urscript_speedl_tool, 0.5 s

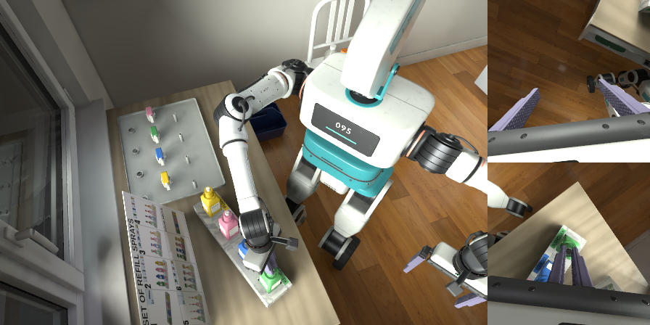R 58 966 284, 19 98 -10, -45 0 -89, 12. L 481 914 222, 0 100 0, -76 0 64, 128. Base. Camera 1168, -2 83 56, 100 2 0

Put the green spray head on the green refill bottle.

speedl(in_tool([0.001, 0.000, -0.003, 0.00, 0.00, 0.00]), a=5) # right
rq_move(167) # right
speedl(in_tool([0.000, 0.000, 0.000, 0.00, 0.00, 0.00]), a=5) # left
rq_move(0) # left
set_base([0.000, 0.000, 0.000])
